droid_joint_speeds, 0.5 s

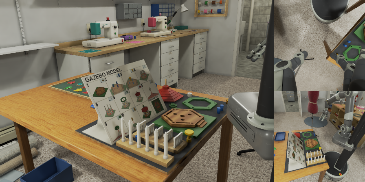R joints 25 11 2 111 -19 68 -126, 487 -188 284, 0 0 -100, 11 99 0, 74, tips 0 -51 176, 30 125 157, 0 46 178, -30 125 157. Torso joints 696. Base. Camera -574 468 527, 94 1 -33, -1 -100 -4

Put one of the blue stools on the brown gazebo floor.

[-0.29, 0.08, 0.03, 0.20, 0.08, -0.33, 1.13, 0.78, 0.000, 0.035, 0.000, 0.000, 0.000, 0.000, 0.000, -0.029, 0.000, 0.000, 0.000, 0.000, 0.000, 0.000, 0.000, 0.000]
